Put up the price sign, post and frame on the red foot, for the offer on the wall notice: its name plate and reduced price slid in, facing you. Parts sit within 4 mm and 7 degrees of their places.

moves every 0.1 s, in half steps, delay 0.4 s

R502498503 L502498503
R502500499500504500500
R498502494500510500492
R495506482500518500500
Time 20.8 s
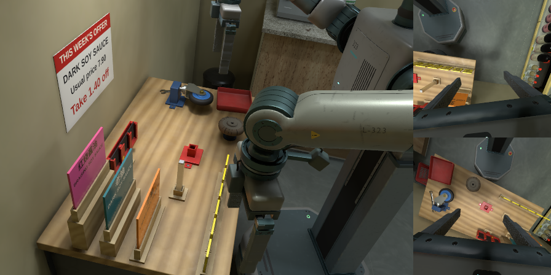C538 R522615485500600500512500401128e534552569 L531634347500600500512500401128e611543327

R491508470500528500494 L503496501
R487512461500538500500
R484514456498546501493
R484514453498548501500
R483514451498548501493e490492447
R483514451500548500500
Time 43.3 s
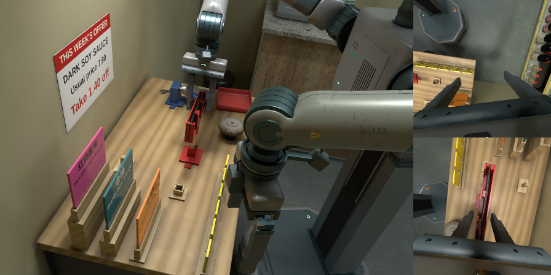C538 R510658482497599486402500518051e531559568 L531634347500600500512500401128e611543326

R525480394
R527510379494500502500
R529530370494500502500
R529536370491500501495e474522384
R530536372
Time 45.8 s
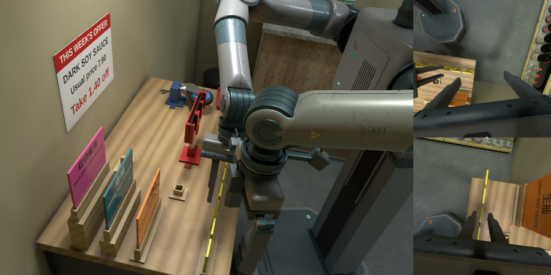C538 R527673400495596473401500517033e529573496 L531634347500600500512500401128e611542327

R503542501
R503532501
R502520503
R502508503
hold
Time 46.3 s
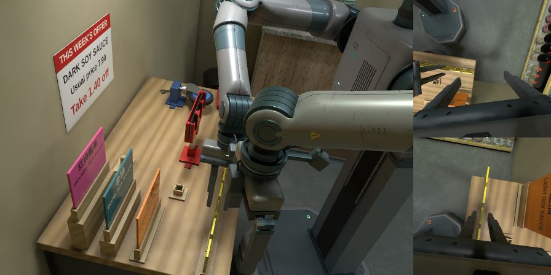C538 R527678400495596473401500517033e529576495 L531634347500600500512500401128e611543327

R501498502500500500467
hold
hold
hold
R502496503
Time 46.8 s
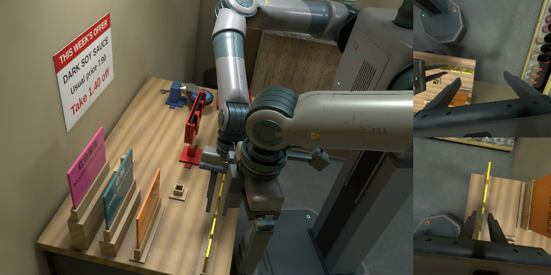C538 R527683400495596472401500517033e529579494 L531634347500600500512500401128e611542327

R502482503
R502462503
R501426502
R502398503e506442513
R502372503e510426515
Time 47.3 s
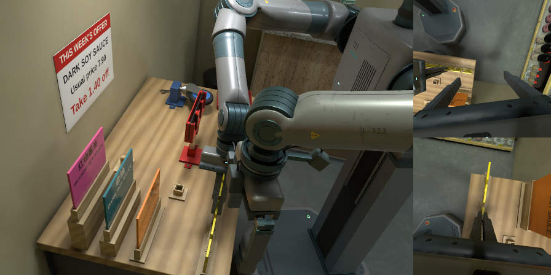C538 R527683400495596472401500517004e529579494 L531634347500600500512500401128e611542327

R503360505e513420520
R500356512
R497360525
R491370553
R484384579
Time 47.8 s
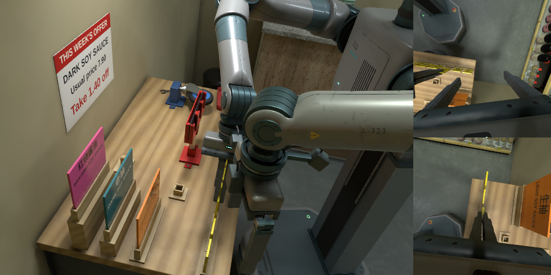C538 R527668400495596472401500517004e530569497 L531634347500600500512500401128e611542327

R478408604
R475428620
R472446631
R470456635502500499500e498478627
R469460638e503484628
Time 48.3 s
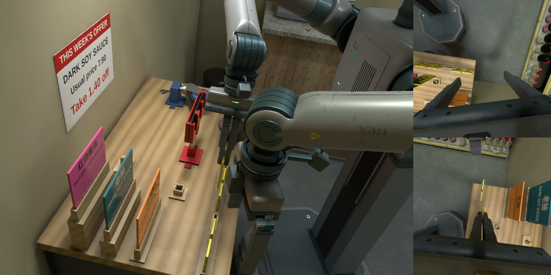C538 R526640406495596472401500517004e531553508 L531634347500600500512500401128e611542327

R469462638e509488627
R469460638e514496626
R470460640e518500626
R469460638e523502623
R472468634
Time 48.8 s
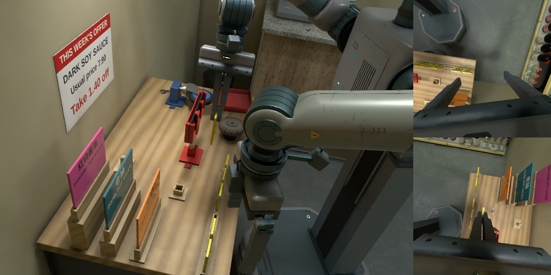C538 R519628433495596472401500517004e531546535 L531634347500600500512500401128e611542327

R475498618
R480532596
R488552560
R495552529
R499532510
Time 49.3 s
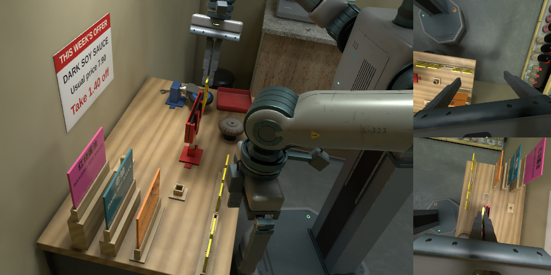C538 R513620461495596472401500517004e535546563 L531634347500600500512500401128e611543326

R502514503
hold
hold
hold
hold
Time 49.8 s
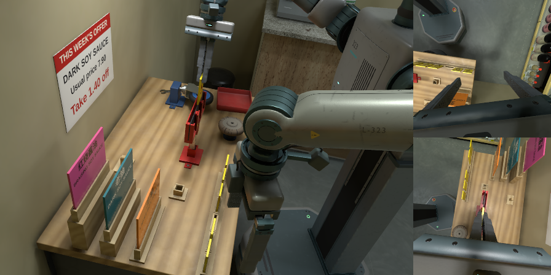C538 R509628474495596473401500517004e536552573 L531634347500600500512500401128e611543326

R501502502
R504506502502502499500
R504510502
R504512502
R502514503
R502514503
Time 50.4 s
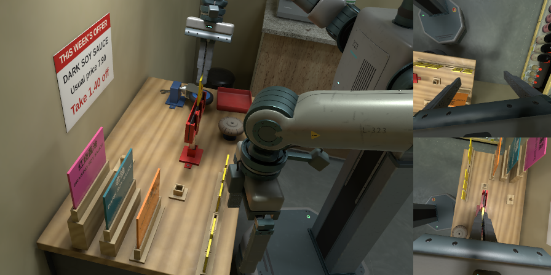C538 R510629474495596473401500517004e536552574 L531634347500600500512500401128e611543326

R502512503
R502512503
R502512503
R502514503e497502495
R502514503e497502495
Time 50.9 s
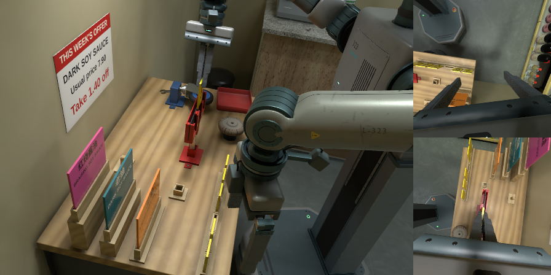C538 R510632474495596474402500518004e535553573 L531634347500600500512500401128e611543326

R502514503e496504493
R502512503
R501512502
R501512502
R504514502
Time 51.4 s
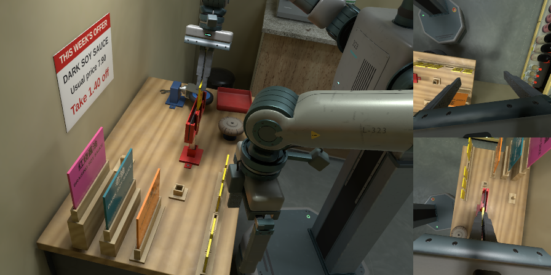C538 R510635474496596474402500518004e535554573 L531634347500600500512500401128e611543326

R504514502
R502514503
R502512503
R502512503
R502512503
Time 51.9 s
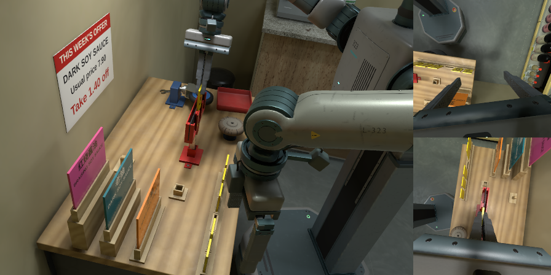C538 R510638474496596474402500518004e534555573 L531634347500600500512500401128e611543326

R502514503
R502514503
R504514502
R501512502
R501512502
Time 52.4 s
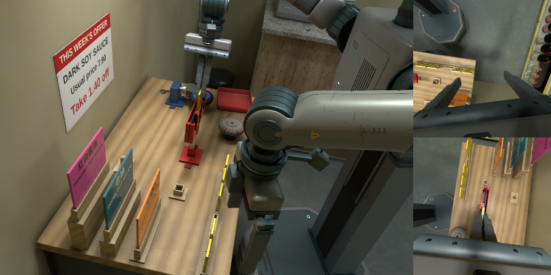C538 R510641474495596474402500518004e533557573 L531634347500600500512500401128e611543326

R501512502
R504512502
R504512502
R502514503
R502514503498500501500
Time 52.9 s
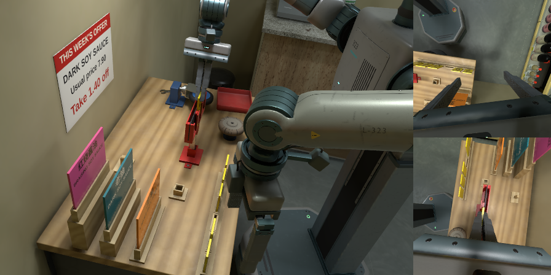C538 R510644474496596474402500518004e533559573 L531634347500600500512500401128e611543326

R502512503
hold
hold
R502502503500500500528
hold
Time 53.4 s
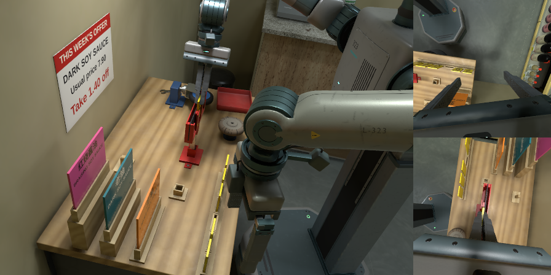C538 R510647474495596474402500518004e532560572 L531634347500600500512500401128e611543326

hold
hold
R501496502
R501484502
R501468502
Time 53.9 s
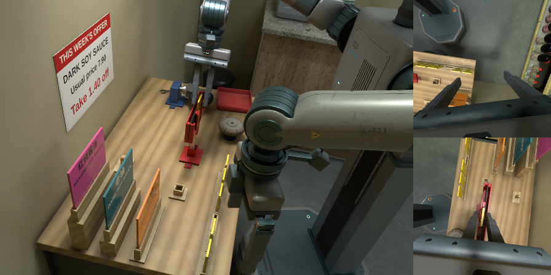C538 R510648474495596473402500518032e532561573 L531634347500600500512500401128e611543326

R507440496
R515418486e513454487
R539432464509500499500
R563470439519500497500
R582514417527498494500
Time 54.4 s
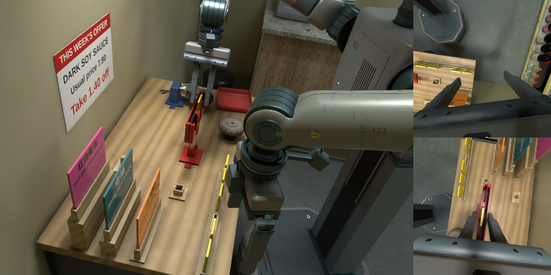C538 R510646474495596473402500518032e532560573 L531634347500600500512500401128e611543326

R587538409530500495500
R585558413532500494500
R581572422530500495500e485506327
R568592435523500495500e485530353
R553610452e483550388
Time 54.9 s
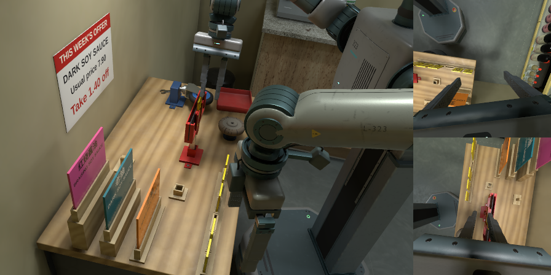C538 R518637466496598481402500518032e532550560 L532634347500600500512500401128e611543327

R533620470e479568426
R517622487e477574453
R508602497e482562471
R503574501e487548483
R503540501
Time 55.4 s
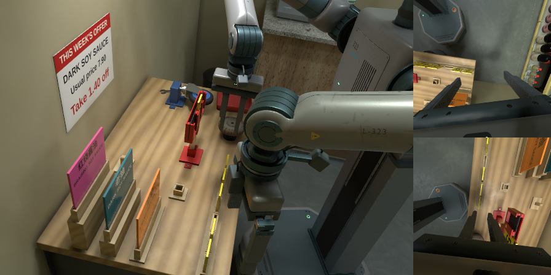C538 R533653449500600501402500518032e529552527 L531634347500600500512500401128e611543327

R503518501
hold
hold
hold
R502508503
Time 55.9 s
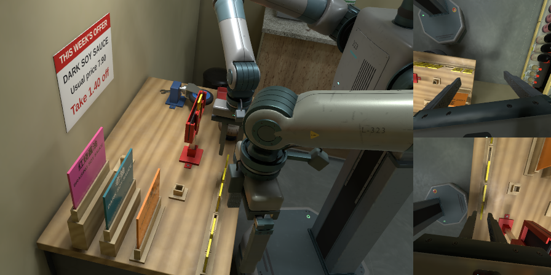C538 R535673447501600501402500518032e525563520 L531634347500600500512500401128e611542327

R502520503500498500500
R502536503
R501544502
R501542502
R503534501498500501500
R501518502
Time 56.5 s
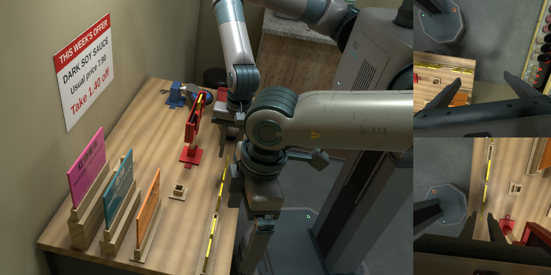C538 R536675447500600500402500518032e525565520 L531634347500600500512500401128e611543327

hold
hold
R502498503500500500468
hold
hold
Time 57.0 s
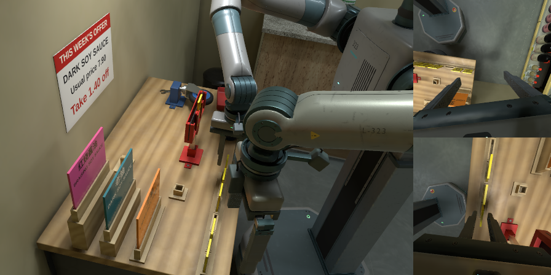C538 R536683447500600500401500517032e524570518 L531634347500600500512500401128e611543327

hold
R501496502
R501484502
R501464502
R501432502
R504404502
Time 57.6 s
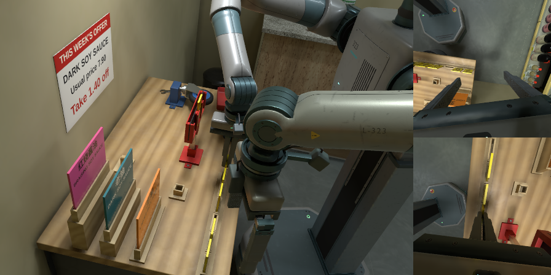C538 R536683447500600500401500517004e524570518 L531634347500600500512500401128e611543327

R503380501e519424523
R502368503
R496362505
R488360508
R473364513
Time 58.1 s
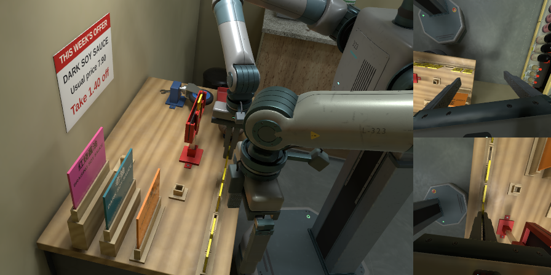C538 R536672447500600500401500517004e525565521 L531634347500600500512500401128e611543327

R457372518
R438382525e517460539
R424392529
R408404535
R402420536
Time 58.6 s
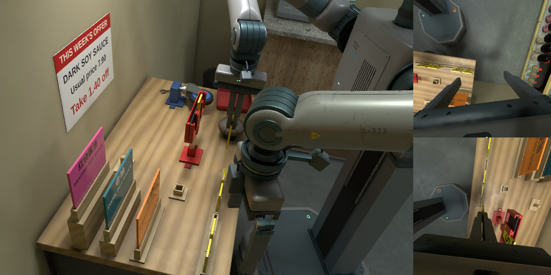C538 R533644448500600500401500517004e530549528 L531634347500600500512500401128e611543327

R408460535
R424502529
R452532521
R476540511
R493528504
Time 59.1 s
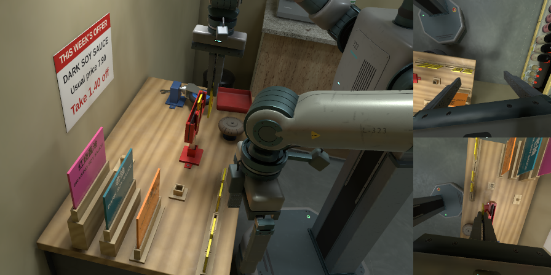C538 R515623454501600500401501517004e533543536 L531634347500600500512500401128e611543327

hold
hold
hold
hold
hold
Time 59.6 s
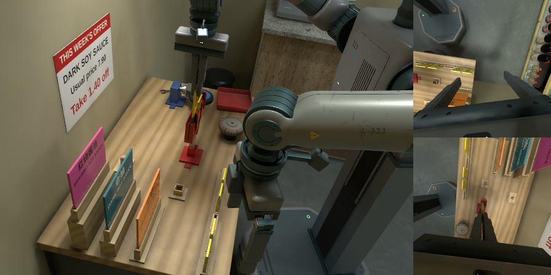C538 R506628457500600500401500517004e530547538 L531634347500600500512500401128e611543327

R504502502
R504508502498502501500
R505512504
R503514505
R502512503
R502512503
R502512503
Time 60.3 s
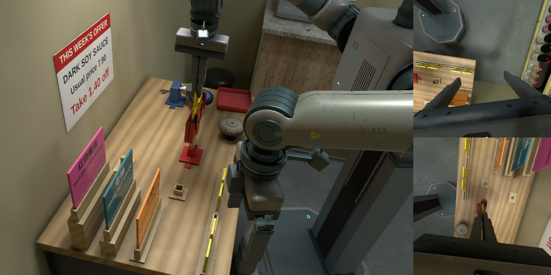C538 R507629457500600500401500517004e530548538 L531634347500600500512500401128e611543327

R504514502e497504492
R502514503
R501512502
R501512502
R501512502
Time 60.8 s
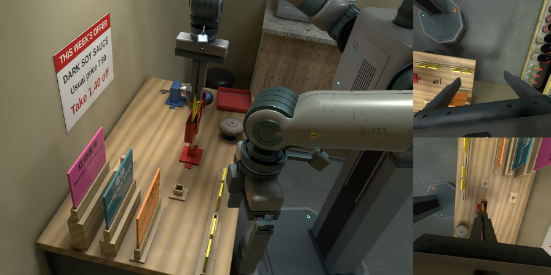C538 R507632457500600500402500518004e529549539 L531634347500600500512500401128e611543327

R502514503
R504514502
R504514502
R502512503
R501512502
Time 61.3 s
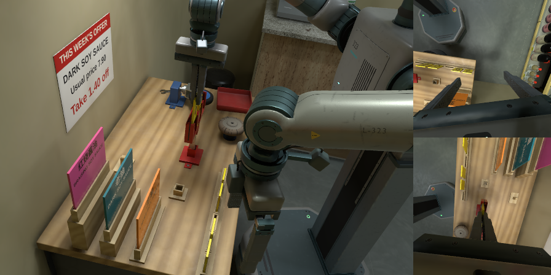C538 R507635457500600500402500518004e529550538 L531634347500600500512500401128e611543327

R501512502
R503512501
R504512502
R504512502
R502514503
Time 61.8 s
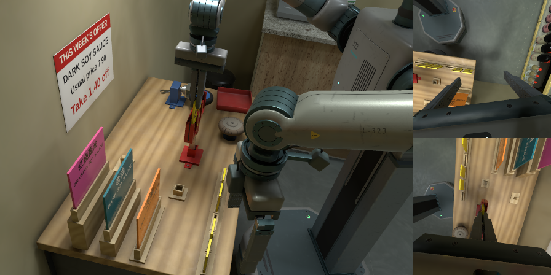C538 R507639457500600500402500518004e528552538 L531634347500600500512500401128e611543327

R501514502
R501514502
R501512502
R502512503
R502512503
